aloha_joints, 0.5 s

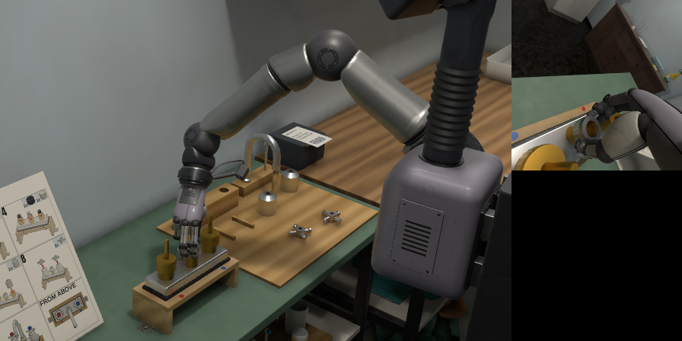R joints 128 -6 17 86 36 -52 -118, 466 56 128, 0 0 -100, -33 95 0, 27, tips 13 19 104, 21 59 105, 5 59 105, -9 34 52. Torso joints 772. Base. Camera -210 1127 928, 41 -79 -45, -87 -49 7
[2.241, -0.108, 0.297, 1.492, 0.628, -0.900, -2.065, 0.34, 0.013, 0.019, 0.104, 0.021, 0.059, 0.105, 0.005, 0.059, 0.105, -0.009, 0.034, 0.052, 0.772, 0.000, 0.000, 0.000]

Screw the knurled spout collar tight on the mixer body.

[2.296, 0.183, 0.632, 1.980, 1.079, 0.301, -1.672, 0.15, 0.014, 0.038, 0.099, 0.019, 0.049, 0.103, 0.005, 0.049, 0.102, -0.009, 0.034, 0.049, 0.772, 0.000, 0.000, 0.000]
